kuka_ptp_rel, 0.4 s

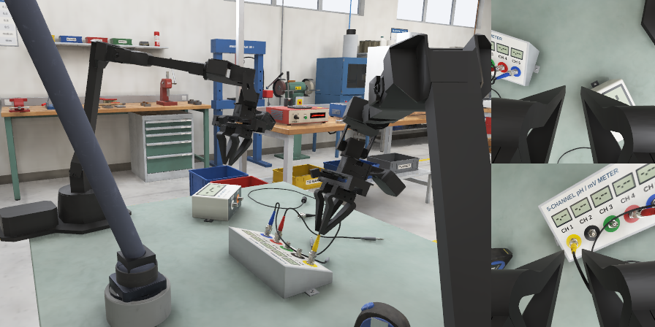R joints 47 30 74 19 91 75, 315 -100 100, -40 5 -91, 48 86 -16, 20. L joints 38 12 88 14 94 44, 321 202 170, -32 -6 -95, -12 99 -2, 18. Camera -213 -540 373, 60 77 -23, 79 -62 1

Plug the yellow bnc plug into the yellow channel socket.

R: PTP_REL {A1 -1.56, A2 -0.39, A3 -13.04, A4 0.11, A5 12.89, A6 3.48}
R: GRIP(57.1)
